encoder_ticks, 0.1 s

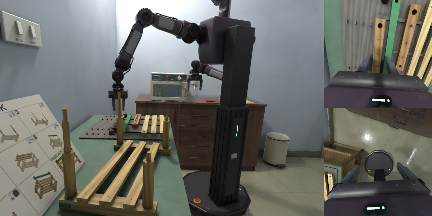R joints 3 0 -36 112 5 -114 32, 375 -14 209, 0 0 -100, 0 -100 0, 110. L joints -14 105 -72 83 3 23 -103, 154 665 115, 11 -4 -99, -32 -95 0, 46. Torso joints 852. Base. Camera -999 842 367, 91 -37 -21, -37 -93 3
2078,2052,1634,3317,2101,756,2413,110,1890,3246,1232,2991,2086,2313,879,46,852,0,0,2048

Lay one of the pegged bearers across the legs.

2079,2051,1634,3316,2101,756,2413,110,1884,3192,1280,2949,2036,2304,853,46,852,0,0,2048
